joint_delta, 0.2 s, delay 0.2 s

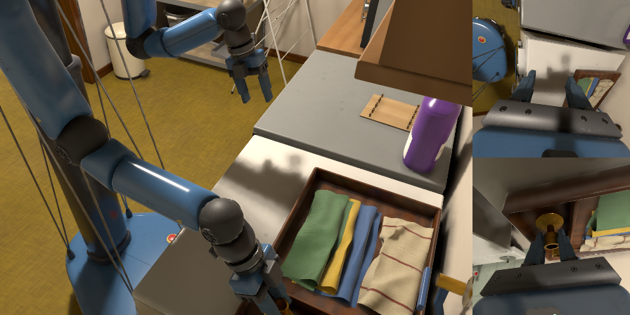R joints 5 19 71 3 -59 -5, 669 -254 904, 53 0 -85, 1 100 0, 28. L joints -1 -12 134 0 -101 -90, 406 212 1022, 34 0 -94, 94 -1 34, 60. Torso joints 795. Base. Camera 760 -614 1610, -33 66 -67, 89 45 0

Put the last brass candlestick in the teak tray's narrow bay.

R500501490500510499492 B500500500
